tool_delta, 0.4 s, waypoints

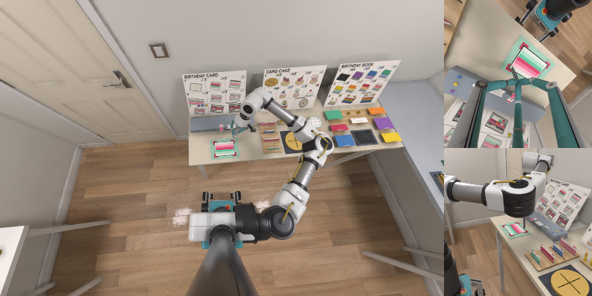R 74 833 414, -20 98 -2, -97 -20 -17, 1, tips 0 -8 199, 6 4 199, -5 3 200. Base. Camera 984, 0 93 36, 100 0 0

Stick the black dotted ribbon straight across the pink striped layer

R510495523500501509499t500503499i497498499m504497498 B500500500
